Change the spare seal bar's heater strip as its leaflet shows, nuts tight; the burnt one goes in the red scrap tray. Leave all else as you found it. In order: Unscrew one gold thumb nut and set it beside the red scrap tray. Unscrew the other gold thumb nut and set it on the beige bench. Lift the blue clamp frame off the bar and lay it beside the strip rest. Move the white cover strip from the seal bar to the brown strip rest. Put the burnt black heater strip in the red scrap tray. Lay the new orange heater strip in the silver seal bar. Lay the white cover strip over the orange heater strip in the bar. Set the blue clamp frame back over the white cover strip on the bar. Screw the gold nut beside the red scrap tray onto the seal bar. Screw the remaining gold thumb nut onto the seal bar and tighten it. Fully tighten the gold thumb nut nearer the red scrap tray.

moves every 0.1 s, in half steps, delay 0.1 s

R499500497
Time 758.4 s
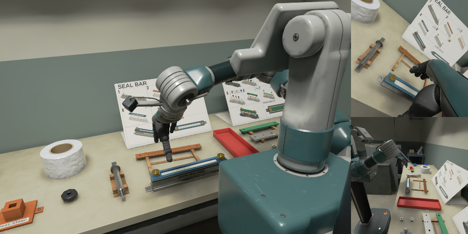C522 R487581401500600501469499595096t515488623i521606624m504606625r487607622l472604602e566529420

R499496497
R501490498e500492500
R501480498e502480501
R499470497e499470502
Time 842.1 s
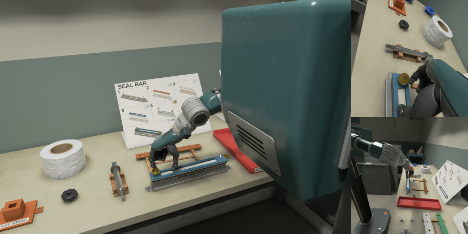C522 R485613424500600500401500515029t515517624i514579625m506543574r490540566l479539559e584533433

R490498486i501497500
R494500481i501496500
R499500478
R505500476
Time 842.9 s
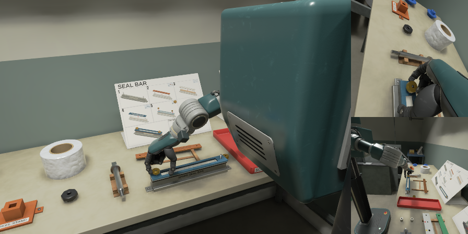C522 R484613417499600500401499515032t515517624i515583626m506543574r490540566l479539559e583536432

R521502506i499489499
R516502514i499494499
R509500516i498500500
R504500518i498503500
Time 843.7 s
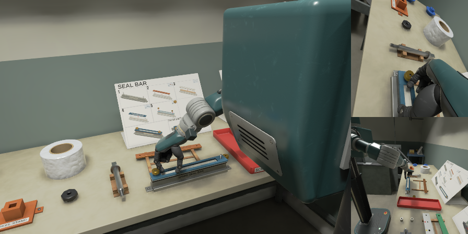C522 R489613421500600500401500515024t515517624i515568624m506543574r490540566l479539559e588535433

R481500506i500511501
R480500501
R484500496i501503500
R488500493i501498500
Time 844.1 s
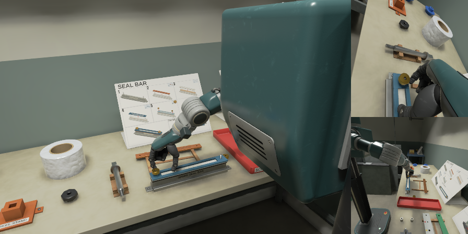C522 R485613424500600500401500515029t515517624i514580626m506543574r490540566l479539559e584533433

R490500486i500497500
R494500481i500496500
R499500478
R505498476
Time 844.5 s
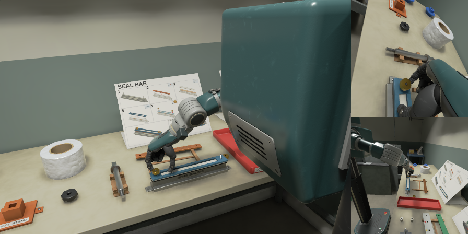C522 R483613421500600500401500515030t515517624i514580626m506543574r490540566l479539559e582535433

R510500478i501494499
R516500480
R521502489i501490499
R523502496i500488499
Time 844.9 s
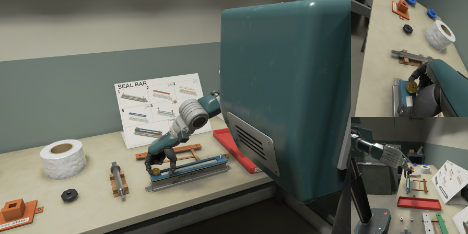C522 R484613417499600500401499515031t515517624i516583625m506543574r490540566l479539559e584536432

R521502506i499488499
R517502513
R510500519
R504500518i499503501
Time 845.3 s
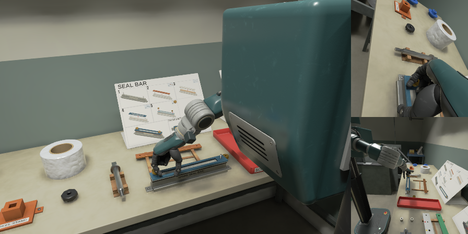C522 R489613417500600500401500515024t515517624i516569624m506543574r490540566l479539559e587536432

R498500518i499505501
R492500516i499507501
R486500516i498509501
R483500513i499511501e480486503
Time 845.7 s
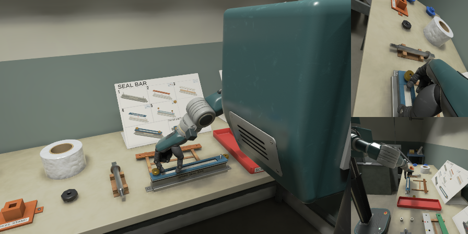C522 R489613421500600500401500515023t515517624i515567624m506543574r490540566l479539559e588534433

R481500506i499511501e478488503
R480500501i500508501
R484500496
R488500493i501499500
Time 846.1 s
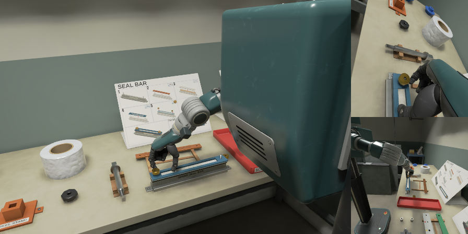C522 R485613424500600500401500515029t515517624i514579625m506543574r490540566l479539559e584533433

R490500486i501496499
R494498483
R487500483
R474504488i500497500
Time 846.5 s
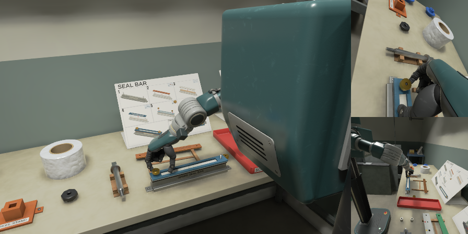C522 R483613422500600500401500515029t515517624i515579625m506543574r490540566l479539559e582534433

R474504497
R484500498
hold
hold
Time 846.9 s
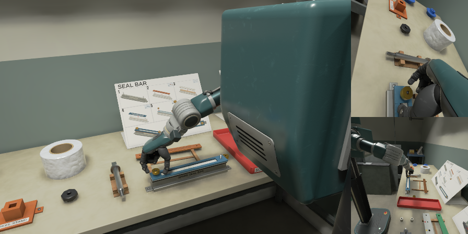C522 R479614421500600500401500515028t515517624i515576625m506543574r490540566l479539559e578535432

hold
hold
Rt500502500i500498500
Rt500504500i500496500
Rt500504500i500496500
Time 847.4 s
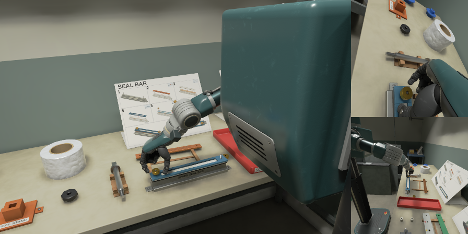C522 R479614421500600500401500515027t515518624i515575625m506543574r490540566l479539559e578535432

Rt500504500i500496500
Rt500504500i500496500
Ri500496500
Rt500504500i500496500
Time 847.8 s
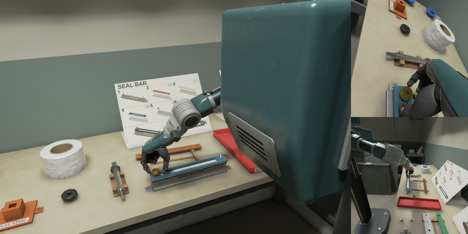C522 R479614421500600500401500515019t515522624i515570625m506543574r490540566l479539559e578535432

Rt500504500i500496500
Ri500496500
Rt500504500i500496500
Rt500504500i500496500
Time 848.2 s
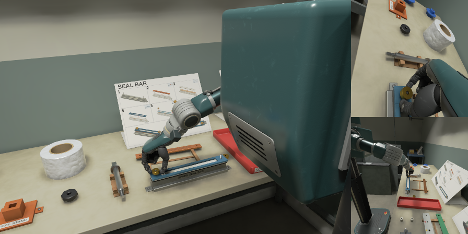C522 R479614421500600500401500515012t515527624i515565625m506543574r490540566l479539559e578535432

Rt500504500i500496500
Rt500503499i500496499
Rt501509497i502490497m500500498r500501498l500500498
Rt502516495i503484494m500500497r500500497
Rt501516495m500500497l500500497
Rt501517496i502484495m500500497r500500497
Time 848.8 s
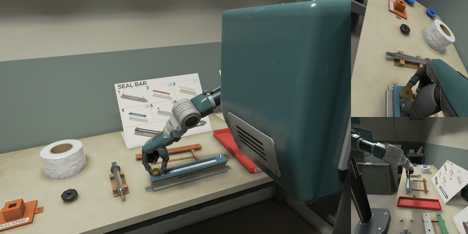C522 R479614421500600500401500515010t515528624i516563625m506543572r490541564l479540558e578535432

R499496497m500500497r500500497l501501498
R499492497m500500497l501501498
R499490497t502516495m500500497r500500497l500501498
R501492498
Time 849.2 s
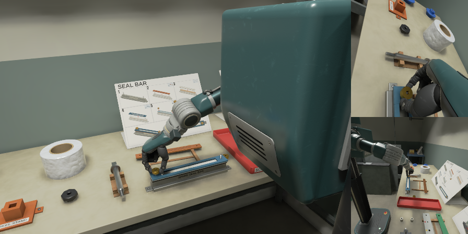C522 R479613421500600500401500515010t515529624i515564625m507544569r491540561l479540555e578534432

Rm500500497r500501497l500500498
R499498497
Rm500500497l500501498
Rm500501498r499501499l500501498
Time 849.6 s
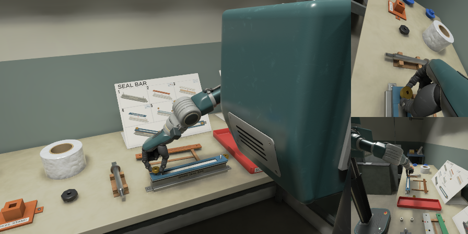C522 R479612421500600500401500515010t515529624i515564625m507544565r491541558l479541553e578534433

R499498497
R499488497
R499478496m500501499r500501499
R496472488500502500500
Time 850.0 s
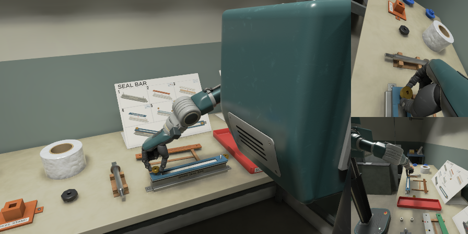C522 R479610421500600500401500515010t515529624i515564625m507545563r490542557l478542551e578532433

R490470475500506500500
R479482447501514498500
R470500425501520498500e456530486
R468524424500520500500
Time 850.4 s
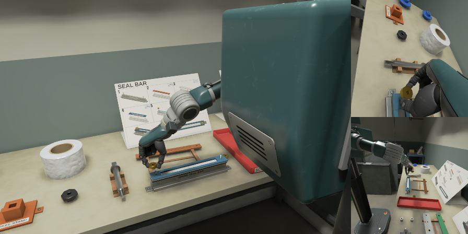C522 R477606416500600500402500521010t515529624i515564625m507545562r490542556l478542551e576533432

R475544440500516500500
R487564465500510500500
R497572486
R499564496
